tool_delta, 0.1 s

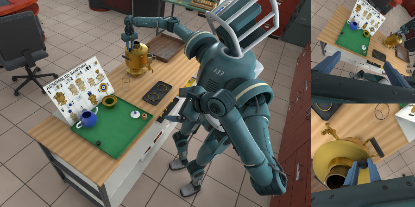R -137 788 1328, 1 100 0, -85 1 -53, 24. L 113 523 506, -49 66 56, 44 -36 82, 110. Base. Camera 1056, 5 72 69, 100 -7 0

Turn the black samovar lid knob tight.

R500500500500500541489 B500500500
